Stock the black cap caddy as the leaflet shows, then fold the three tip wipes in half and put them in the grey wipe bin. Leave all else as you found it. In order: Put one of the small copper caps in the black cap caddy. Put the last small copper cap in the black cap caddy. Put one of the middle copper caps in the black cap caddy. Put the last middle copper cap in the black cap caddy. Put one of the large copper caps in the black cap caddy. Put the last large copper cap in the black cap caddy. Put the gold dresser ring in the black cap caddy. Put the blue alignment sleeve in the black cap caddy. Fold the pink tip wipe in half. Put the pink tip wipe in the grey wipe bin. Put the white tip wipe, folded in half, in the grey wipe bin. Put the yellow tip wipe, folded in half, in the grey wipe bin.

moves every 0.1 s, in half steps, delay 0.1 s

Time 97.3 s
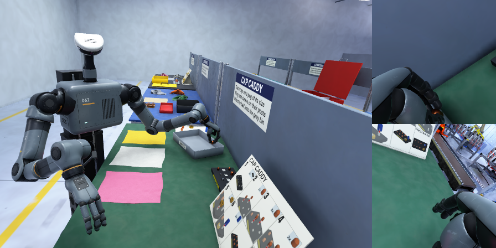C519 R429629397499600500574500433096t517487622i529606623m506607625r482607621e343625451 L548632567500600500401499485008t517465624i525441624m506440625r486458556e451625599

L507504414499522499500
L507504414499522499500
L507504411500522500500t500492498
L508504412500522500500
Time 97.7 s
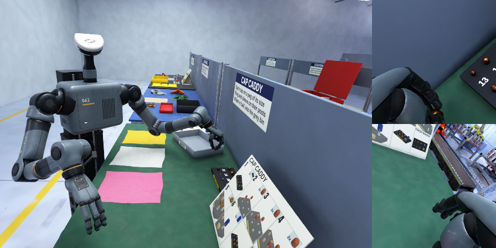C519 R429629397499600499574500433096t517487622i529606623m506607625r482607621e343625450 L550633548500600500400500502008t517465624i525441624m506440625r486458556e456624594

L508504412499522499500
L510506414499518499500i500504499
L510508414497514497500
L511512415497510494500
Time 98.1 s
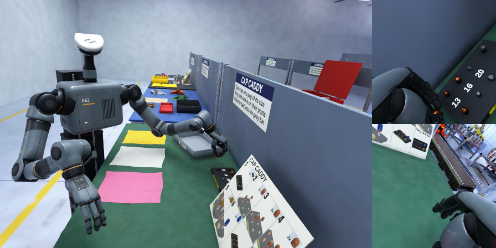C519 R429629397499600499574500433096t517487622i529606623m506607625r482607621e343625450 L552634528500600500401500517008t517465624i525441624m506440625r486458556e462622585

L510518419499508493500t501491497
L505530432499508496500t501489497m500506498
L501538453499506496500i500505498
L499534476499504496500
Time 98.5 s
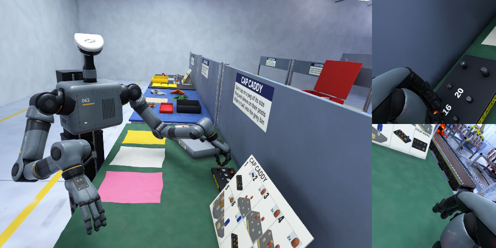C519 R429629397499600500574500433096t517487622i529606623m506607625r482607621e343625450 L554639512504600499403504524007t517464624i525441625m506440625r486458556e465621576

L500524494t501491497i500504498
L500512500t501493498i500503499m500505498
L500504500
hold
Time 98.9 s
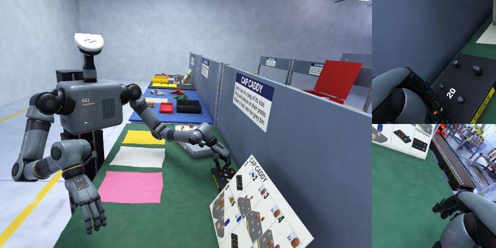C519 R429629397499600500574500433096t517487622i529606623m506607625r482607621e343625450 L554643510505600499403505525008t517465624i525441624m506440625r486458556e464623575

hold
L499506501501500501500
L499514501504500501500
L500516500504500501500
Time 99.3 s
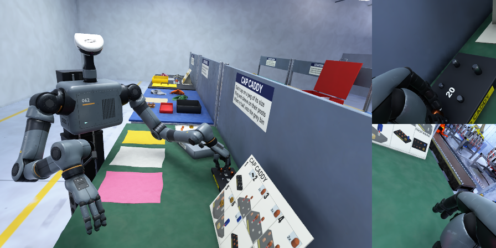C519 R429629397499600500574500433096t517487622i529606623m506607625r482607621e343625450 L554645510505600500403505525008t517465624i525441624m506440625r486458556e464623575

L500514500504498501500
L500510500
L500506500
L497508500
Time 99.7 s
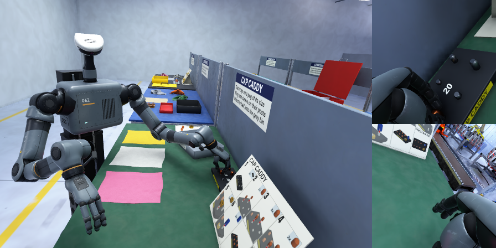C519 R429629397499600500574500433096t517487622i529606623m506607625r482607621e343625450 L554647510504600502403503524008t517465624i525441624m506440625r486458556e464623574

L497510500
L500512500
L500512500
L500508500
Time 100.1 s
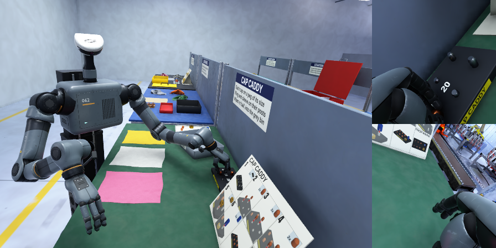C519 R429629397499600500574500433096t517487622i529606623m506607625r482607621e343625450 L554650510504600502403503524008t517465624i525441624m506441625r486458556e463623575

L500508500t501491497
Lt502490497i500504499m500506498
Lt502489496m500506497
hold
Lt501489497
L501506501501500501500t501492498i500503499m500504498
L501504501t500497500i500501500m500501500
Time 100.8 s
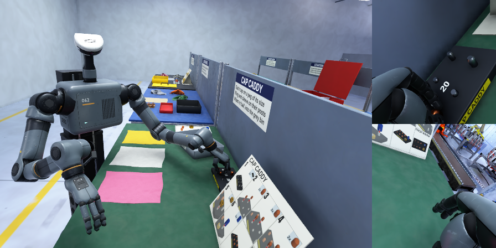C519 R429629397500600500574500433096t517487622i529606623m506607625r482607621e343625450 L554650510504600502403504524007t517465624i525442624m506441624r486458556e463623574

L501502501t500501500i500499500m500499500
Lt500501500i500498500m500499500
L499500501t500502500i500498500m500498500
L499500501t500502500i500497500m500497500
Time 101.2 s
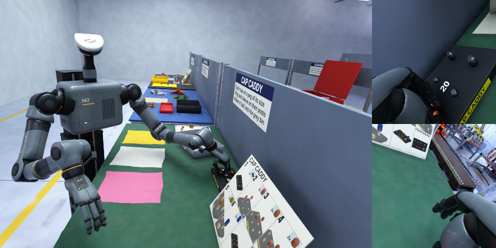C519 R429629397499600500574500433096t517487622i529606623m506607625r482607621e343625450 L554650510504600503403503524011t517467624i525440624m506440624r486458556e464623574

Lt500506499i501494500m500494500r500501502
Lt500507499i501492500m500493500r500501505
Li501494500r500501505
Lr500501506
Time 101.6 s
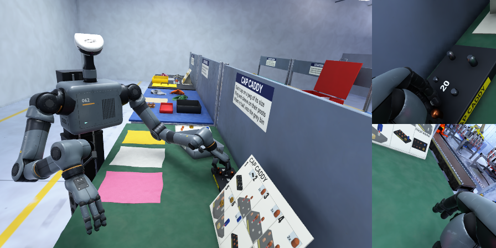C519 R429629397499600500574500433096t517487622i529606623m506607625r482607621e343625450 L554650510504600503403503524023t517473623i525433624m506433624r487459560e463623574

Lr500501505
L500498500t500502500i500499500m500499500r500501504
L500490500r500500503
L500478500m500499500
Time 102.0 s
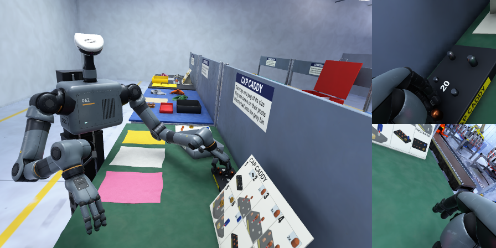C519 R429629397499600500574500433096t517487622i529606623m506607625r482607621e343625450 L554650510504600503403503524028t517475623i526431624m506431625r487460566e463623574

L500460506499498501500
L499448516497496503500e513490510
L494448540497494503500
L490456564497490506500
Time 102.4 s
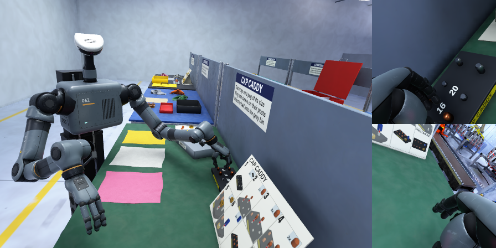C519 R429629397499600500574500433096t517487622i529606623m506607625r482607621e343625450 L554641513503600501402502522029t517476623i526431624m506431625r487460567e465622575

L487470578497488506500
L490480583499484501500
L490488586500482500500
L490490586501482501500
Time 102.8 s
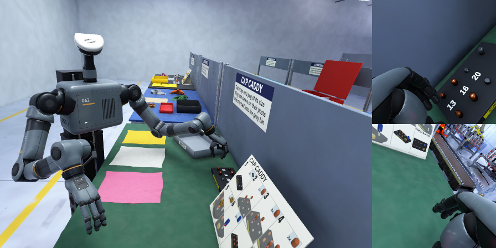C519 R429629397499600500574500433096t517487622i529606623m506607625r482607621e343625450 L551634530501600499401501512029t517476623i526431624m506431625r487460567e462623583

L492492585501482501500
L495492585500482500500
L495492585500482500500
L492494585501484501500
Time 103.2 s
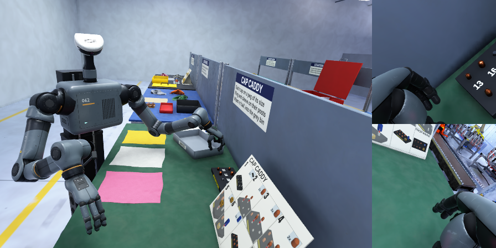C519 R429629397499600500574500433096t517487622i529606623m506607625r482607621e343625450 L549633549501600499400501498029t517476623i526431624m506431625r487460567e456624592

L492496585501484501500
L495494585500482500500
L495494585500482500500
L492496585501484501500
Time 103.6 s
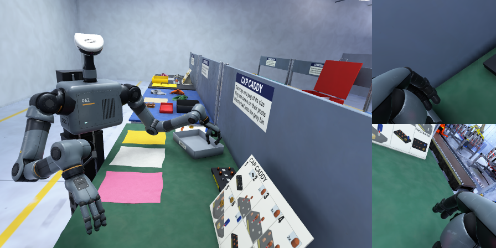C519 R429629397500600500574500433096t517487622i529606623m506607625r482607621e343625450 L548632568500600499401500485029t517476623i526431624m506431625r487460567e451625598

L492498585503484500500
L492496585501482499500e479494530
L489496585500482500500
L489496585500484500500
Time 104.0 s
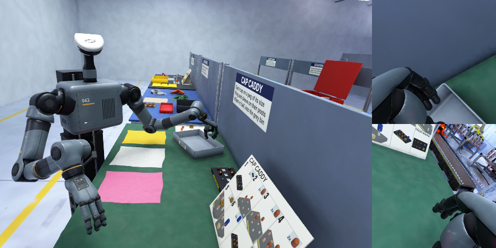C519 R429629397500600500574500433096t517487622i529606623m506607625r482607621e343625450 L546631587500600500404500472029t517476623i526431624m506431625r487460567e446624604

L488498583500482500500
L485500583501482501500
L482500583501482501500
L476498584500480500500
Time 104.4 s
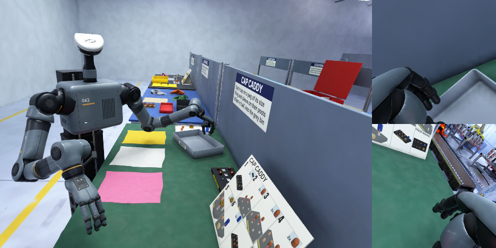C519 R429629397499600500574500433096t517487622i529606623m506607625r482607621e343625451 L542631606500600500409500459029t517476623i526431624m506431625r487460567e441624609

L471498581501480499500
L468500578503480500500
L462502575501480501500
L454502572500480500500e462500516
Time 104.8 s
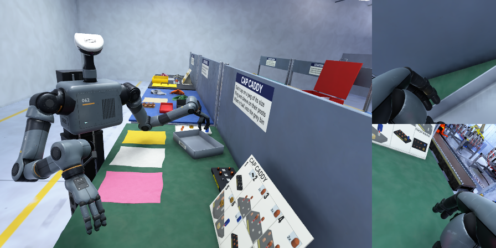C519 R429629397500600500574500433096t517487622i529606623m506607625r482607621e343625451 L536631624500600500416500446029t517476623i526431624m506431625r487460567e436624612

L448502569500480500500e458500514
L446502568500480500500e460500509
L446504565500482500500
L446504565501482501500
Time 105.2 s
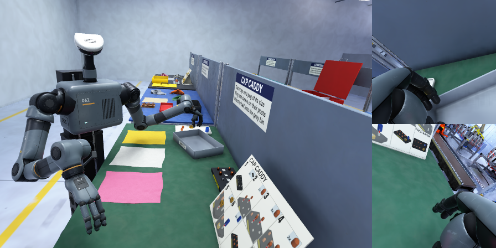C519 R429629397500600500574500433096t517487622i529606623m506607625r482607621e343625450 L524631639501600499425500434029t517476623i526431624m506431625r487460567e427624614

L448506567501480501500
L446506568500480500500
L449506568500480500500
L451508569501480501500
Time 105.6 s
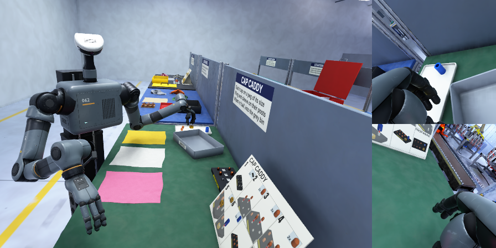C519 R429629397499600500574500433096t517487622i529606623m506607625r482607621e343625451 L512633654500600499436500423029t517476623i526431624m506431625r487460567e419624615

L456510572501482501500e477492511
L462510575500482500500e480490514
L469516576501486499500
L476524575501490499500
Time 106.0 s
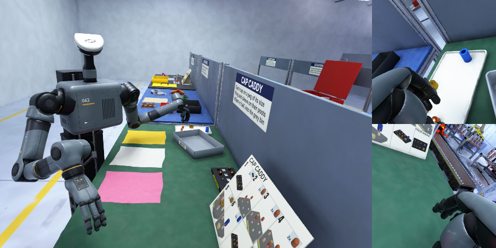C519 R429629397499600500574500433096t517487622i529606623m506607625r482607621e343625451 L503635670500600499447500415029t517476623i526431624m506431625r487460567e414623617

L482534561501492501500
L487540541501494501500
L494534520501496499500
L499524504
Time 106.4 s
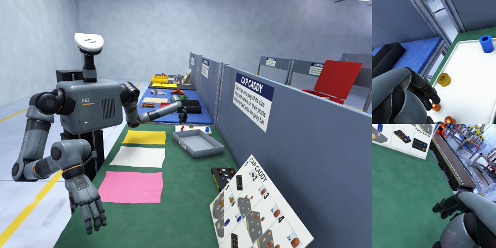C519 R429629397500600500574500433096t517487622i529606623m506607625r482607621e343625450 L499643682500600500452500412029t517476623i526431624m506431625r487460567e413622618

L500512497
hold
L500500500
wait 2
L500500500500502500500
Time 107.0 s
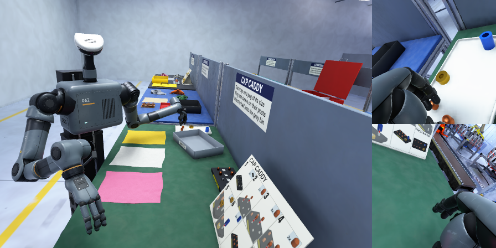C519 R429629397499600500574500433096t517487622i529606623m506607625r482607621e343625451 L499645682501600500452500412029t517476623i526431624m506431625r487460567e412623617

L500502500500504500500
L500508500500508500500
L500512500500514500500
L499514501500518500500
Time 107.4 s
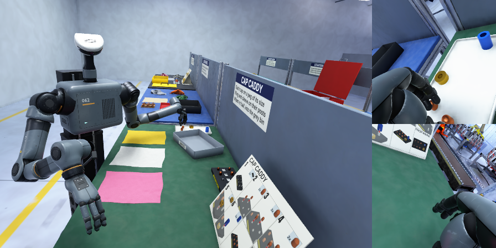C519 R429629397499600500574500433096t517487622i529606623m506607625r482607621e343625451 L499646682500600500449500414029t517476623i526431624m506431625r487460567e412622617

L499516501499518501500
L499518501499516501500
L500520500500514500500
L499522499
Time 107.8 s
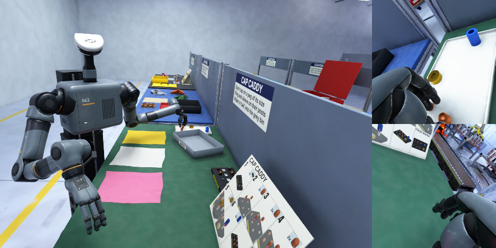C519 R429629397499600500574500433096t517487622i529606623m506607625r482607621e343625450 L499649683500600500438500421029t517476623i526431624m506431625r487460567e409621618

L499522499
L500520500
L500518500
L500512500
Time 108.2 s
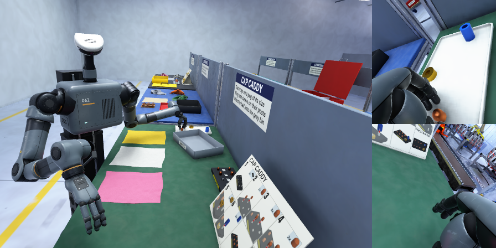C519 R429629397499600500574500433096t517487622i529606623m506607625r482607621e343625450 L499654682500600500436500423029t517476623i526431624m506431625r487460567e408622617

L500506500
L500502500
hold
L500500500
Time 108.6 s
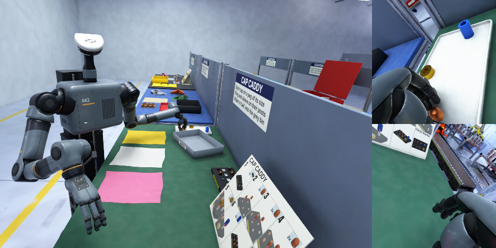C519 R429629397499600500574500433096t517487622i529606623m506607625r482607621e343625450 L499656682500600500436500423029t517476623i526431624m506431625r487460567e408623616

hold
Lt500498500i500502500m500503500
Lt500496500i500504500m500505500
Lm500505500
Lt500497500i500504500m500505500
Lt500497500i500504500m500505500
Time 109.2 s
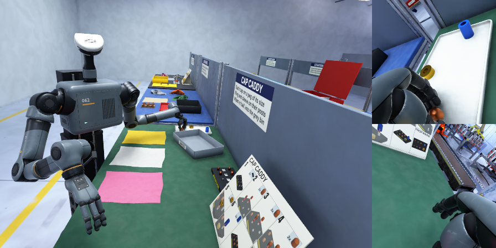C519 R429629397499600500574500433096t517487622i529606623m506607625r482607621e343625450 L499656682500600500436500423021t517473623i525434624m506435625r487460567e408623616

Li500504500m500505500
Lt500497500i500504500m500505500
Lt500497500i500504500m500503500
Lt500502500i500504500m500500499
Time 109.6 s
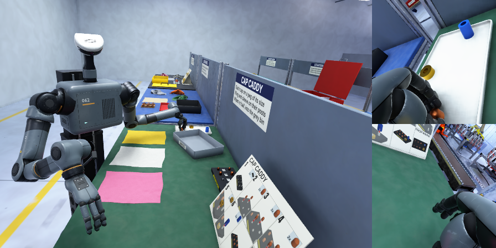C519 R429629397499600500574500433096t517487622i529606623m506607625r482607621e343625450 L499656682500600500436500423015t517471623i525439624m506440625r487460567e408623616

hold
Lt500496499i500501500m500503499r500500499
Lt501490498i500501499m500505499r500500497
Lt500493499i500500499m500504500
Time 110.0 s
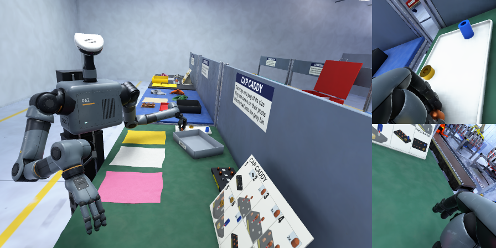C519 R429629397499600500574500433096t517487622i529606623m506607625r482607621e343625451 L499656682500600500436500423014t517471623i525441625m506441624r487460566e408623616

Lt500494499i500501499m500503499r500500497
Lt500494498i500502499m500504498r500500497
Lt500493499r500500497
Lt500493498r500500497
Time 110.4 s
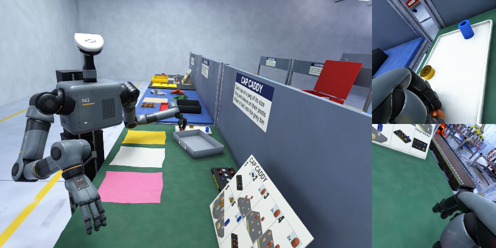C519 R429629397499600500574500433096t517487622i529606623m506607625r482607621e343625451 L499656682500600500436500423013t517470623i525440624m506441625r487459562e408623616

Lm500505498r500500497
hold
Lt500492498i500503499r500499498
L500490500r500499498
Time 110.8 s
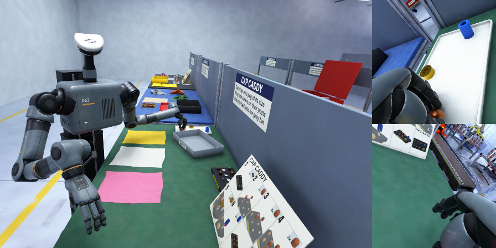C519 R429629397499600500574500433096t517487622i529606623m506607625r482607621e343625450 L499656682500600500436500423012t517470623i525440624m506441624r487459559e408623616

L500478500
L503458497500502500500r500499499
L504442490500504500500
L511432472500508500500r500499499
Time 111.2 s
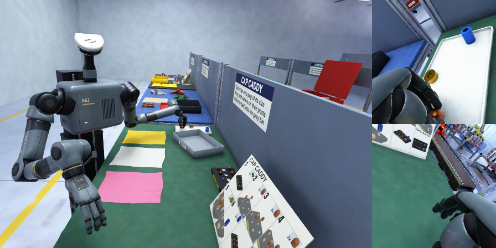C519 R429629397499600500574500433096t517487622i529606623m506607625r482607621e343625450 L499649682500600500435500424012t517469623i525441624m506441625r487458557e409622617

L520434455500510500500t501491498m500506497
L530448439500512500500
L539464429500516500500
L546476428499518501500
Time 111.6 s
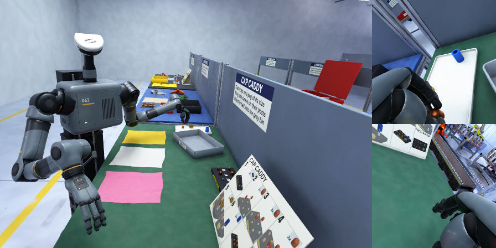C519 R429629397499600500574500433096t517487622i529606623m506607625r482607621e343625450 L505637671501600500429501430012t517469623i525440624m506441624r486457556e410620619

L552484431499518501500e527498507
L555488431500518500500
L556488432500516500500
L556488432500516500500
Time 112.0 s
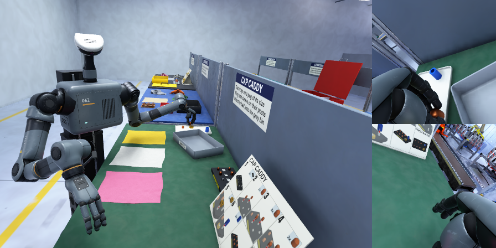C519 R429629397499600500574500433096t517487622i529606623m506607625r482607621e343626450 L516633655500600501420500440012t517469623i525440624m506442624r486457556e415621620

L556492432500516500500
L556494429500516500500
L555494431500516500500
L552496428499516499500
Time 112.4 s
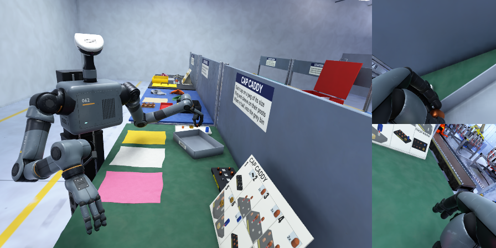C519 R429629397499600499574500433096t517487622i529606623m506607625r482607621e343625450 L529631640500600501413500450012t517469623i525440624m506442624r486457556e425621619

L548498426499516499500
L545498424500516500500
L541498422500518500500e537494491
L538498419499518499500e532496490
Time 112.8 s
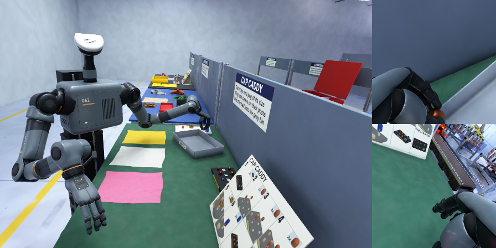C519 R429629397499600500574500433096t517487622i529606623m506607625r482607621e343625450 L540631623500600501408500462012t517469623i525440624m506442624r486457556e435621617

L534500418499516499500e534498486
L532500416500514500500
L531500418500514500500
L529500416500516500500
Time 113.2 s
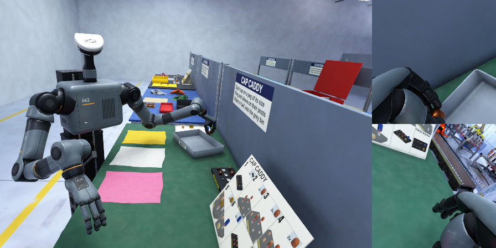C519 R429629397499600499574500433096t517487622i529606623m506607625r482607621e343625451 L548631605500600501404500473012t518469623i525440624m506442624r486457556e442620614

L528502415497516500500
L528502415497516500500t499491497m500507497
L525500415500516500500
L525500415500514500500
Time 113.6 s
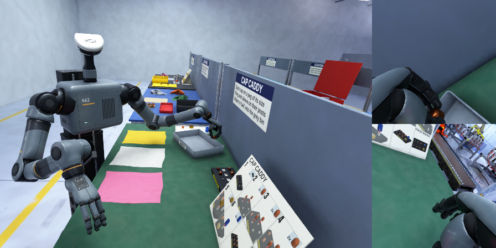C519 R429629397499600499574500433096t517487622i529606623m506607625r482607621e343625451 L554631586500600500401500485012t517469623i525441624m506442624r486457556e451620608

L524502414499514499500
L522502415499514499500
L521502414500516500500
L521502414500516500500
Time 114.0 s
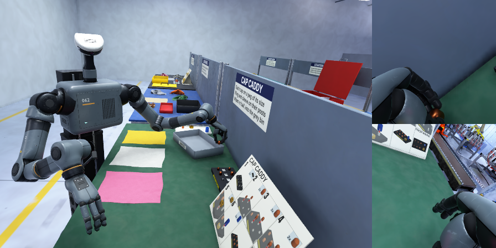C519 R429629397499600499574500433096t517487622i529606623m506607625r482607621e343625451 L560632567500600501400500496012t517469623i525441624m506442624r486457556e458619601

L521502414499514499500
L518502414499514499500
L518502414499516499500
L518502414499516499500
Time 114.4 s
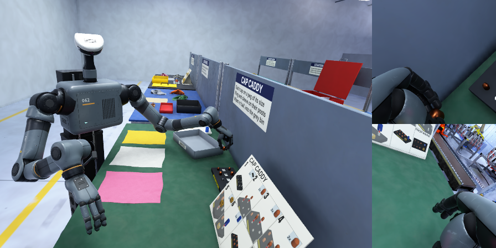C519 R429629397499600499574500433096t517487622i529606623m506607625r482607621e343625451 L564632548500600501400500508012t517469623i525441624m506442624r486457556e466617592

L515504414500514500500
L515504411500514500500
L517504412499516499500
L515506414499514499500
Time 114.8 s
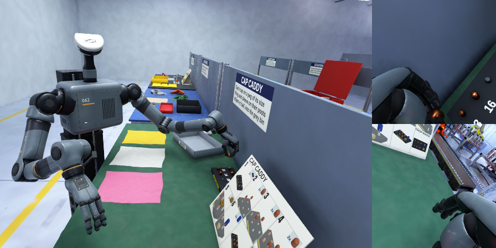C519 R429629397499600499574500433096t517487622i529606623m506607625r482607621e343625451 L568633528500600501402500519012t517469623i525441624m506442624r486457556e472614582

L512508414500512497500
L511512415500510497500
L510518417501508499500
L505530432501508499500t501491498i500502500
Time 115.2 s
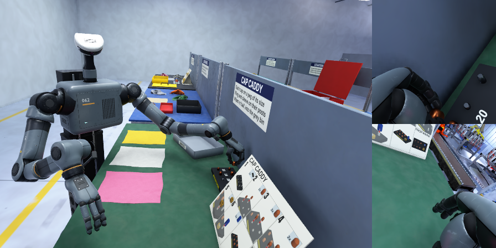C519 R429629397499600499574500433096t517487622i529606623m506607625r482607621e343625451 L571635509501600501404500528012t517469623i525441624m506442624r486457556e477611569

L503538452500506497500
L501534476
L499524493499502499500
L497514500
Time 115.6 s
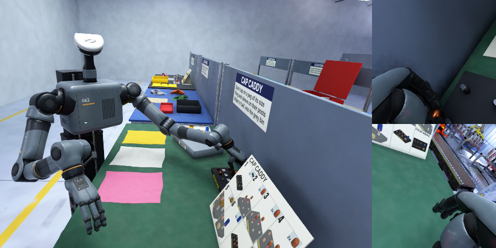C519 R429629397499600500574500433096t517487622i529606623m506607625r482607621e343625451 L572642500502600502405501531012t517469623i525440624m506442624r486457556e478609561

hold
hold
L501506501499500499500
L501514501497498497500
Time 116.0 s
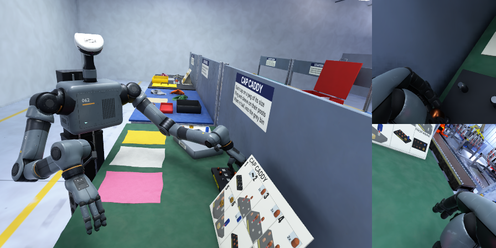C519 R429629397499600500574500433096t517487622i529606623m506607625r482607621e343625451 L572644500502600501405502532012t517469623i525440624m506442624r486457556e477610562

L499518501497498497500
L499516501499500496500
L500510500
L500506500499500499500
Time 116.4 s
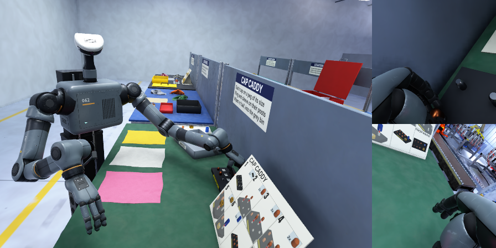C519 R429629397499600500574500433096t517487622i529606623m506607625r482607621e343625451 L572648500505600500405504531012t517469623i525440624m506442624r486457556e476611563

L500506500
L499510501
L500512500
L500512500
